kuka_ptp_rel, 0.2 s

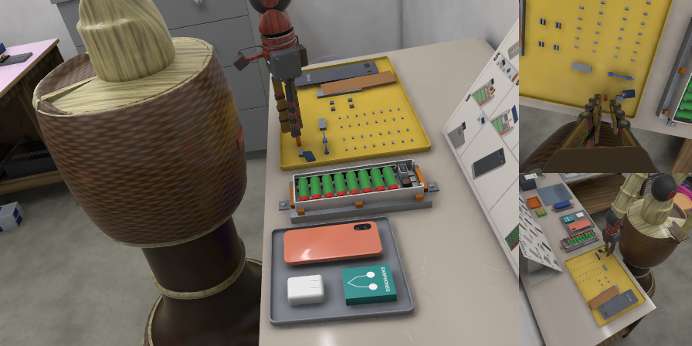R joints -3 -35 91 100 0 23 -16, 314 16 817, 0 0 -100, 34 -94 0, 17. Torso joints 254. Camera 435 -822 1314, -20 79 -58, 98 11 -19

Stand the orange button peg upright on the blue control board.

PTP_REL {A1 0.04, A2 1.24, A3 1.07, A4 -1.26, A5 -0.01, A6 -1.06, A7 -0.03}
